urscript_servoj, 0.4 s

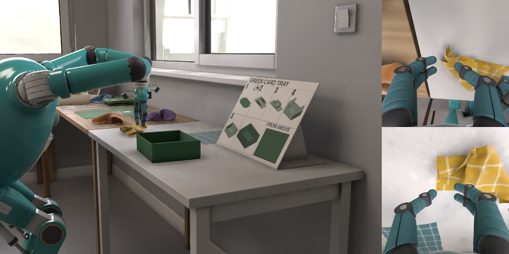R joints 132 37 -82 84 101 -88 -14, 527 35 61, -1 0 -100, 0 100 0, 33, tips 0 -26 145, 12 25 147, -12 25 146. L joints 138 65 -100 89 -71 87 -40, 570 201 75, -7 8 -99, 0 -100 -8, 34, tips 0 26 146, 12 -25 147, -12 -25 147. Torso joints 271. Base. Camera 26 -1835 365, 36 92 -17, 93 -37 -1
servoj([2.2961, 0.6391, -1.4304, 1.4662, 1.7589, -1.5317, -0.2493]) # right
rq_move(188) # right
set_thumb([0.000, -0.026, 0.145]) # right
set_index([0.012, 0.025, 0.147]) # right
set_middle([-0.012, 0.025, 0.146]) # right
servoj([2.4074, 1.1286, -1.7383, 1.5457, -1.2320, 1.5120, -0.7046]) # left
rq_move(187) # left
set_thumb([0.000, 0.026, 0.146]) # left
set_index([0.012, -0.025, 0.147]) # left
set_middle([-0.012, -0.025, 0.147]) # left
set_torso([0.271])
set_base([0.000, 0.000, 0.0000])

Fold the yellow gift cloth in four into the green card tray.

servoj([2.2830, 0.6274, -1.4353, 1.4461, 1.7466, -1.5223, -0.2610]) # right
set_thumb([0.000, -0.026, 0.146]) # right
set_index([0.012, 0.024, 0.147]) # right
set_middle([-0.012, 0.025, 0.147]) # right
servoj([2.4049, 1.2320, -1.7158, 1.6941, -1.2673, 1.4131, -0.6651]) # left
rq_move(186) # left
set_thumb([0.000, 0.027, 0.145]) # left
set_index([0.012, -0.025, 0.146]) # left
